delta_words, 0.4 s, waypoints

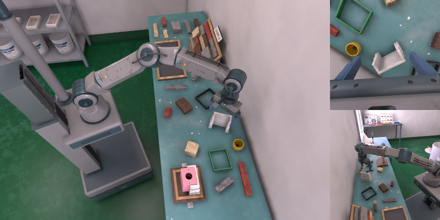R 221 867 513, -7 99 -10, -73 2 68, 106. Base. Camera 1019, -3 84 54, 100 4 0

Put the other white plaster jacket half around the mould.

R right 16 up 3 away 31 tipnear 4 ccw 25 tipleft 4 B500500500
